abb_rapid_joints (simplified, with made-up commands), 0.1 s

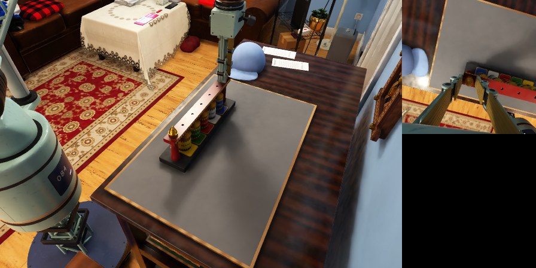R joints -24 33 104 0 43 -134, 713 300 165, 0 0 -100, -38 -93 0, 43. Torso joints 186. Camera 622 -562 707, 0 70 -71, 100 0 0
MoveAbsJ [-23.8,32.9,103.9,-0.3,43.1,-133.9], v10, fine, tool0;
g_MoveTo 42.5;
Set_torso [185.6];

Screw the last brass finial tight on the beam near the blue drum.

g_MoveTo 18.5;
